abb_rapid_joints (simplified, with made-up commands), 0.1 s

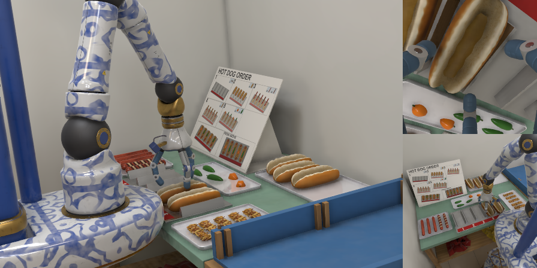R joints -33 15 -5 136 2 29 -65, 333 145 57, 0 -1 -100, -2 100 -1, 84, tips 0 -49 147, 43 25 147, -44 26 147. Torso joints 548. Base. Camera -298 -1445 609, 40 89 -24, 90 -43 -9
MoveAbsJ [-32.8,14.9,-4.9,136.3,1.9,28.9,-64.7], v10, fine, tool0;
g_MoveTo 83.7;
Set_thumb [0.0,-48.6,146.7];
Set_index [43.1,24.7,146.6];
Set_middle [-44.4,25.6,146.8];
Set_torso [547.9];
Set_base [0.0,0.0,0.0];

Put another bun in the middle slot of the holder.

MoveAbsJ [-32.5,12.6,-6.3,134.0,1.8,33.6,-61.3], v150, fine, tool0;
g_MoveTo 88.3;
Set_thumb [0.0,-54.6,146.7];
Set_index [48.1,27.7,146.6];
Set_middle [-47.4,27.6,146.8];
Set_base [0.1,0.1,0.0];
